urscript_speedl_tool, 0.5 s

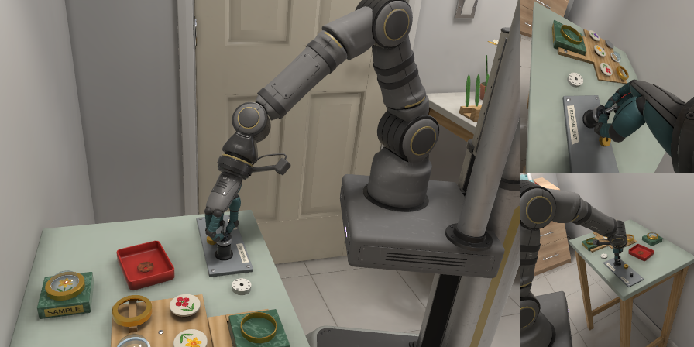R -48 500 726, 3 100 -2, -57 0 -82, 6, tips 14 25 90, 15 50 92, 5 37 56. Base. Camera 1368, 2 45 89, 100 -4 0

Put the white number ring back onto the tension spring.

speedl(in_tool([0.007, 0.003, -0.074, 0.00, 0.00, 0.02]), a=5)
rq_move(166)
set_thumb([-0.004, -0.027, 0.002])
set_index([-0.005, 0.037, -0.001])
set_middle([0.000, 0.000, 0.008])
set_base([0.000, 0.000, 0.000])
